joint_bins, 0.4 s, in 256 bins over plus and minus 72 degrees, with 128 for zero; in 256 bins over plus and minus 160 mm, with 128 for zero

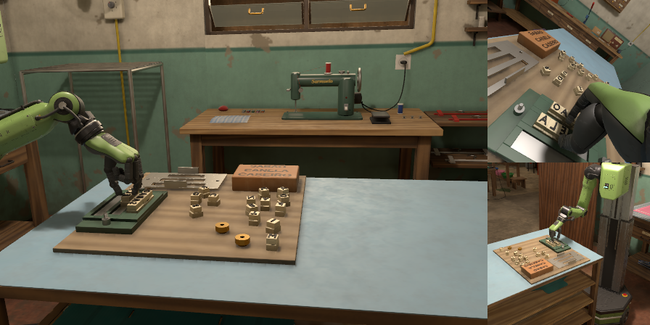R joints -8 15 121 -76 25, 436 -242 63, 3 0 -100, 95 -30 3, 12, tips 15 28 124, 15 65 125, 7 43 71, -10 41 63. Torso joints 783. Base. Camera 572 -1284 407, 12 95 -27, 99 -14 -3

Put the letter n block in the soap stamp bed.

146 127 122 115 119 32 128 128 128 128 129 128 128 128 130 128 128 130 128 128 128 128
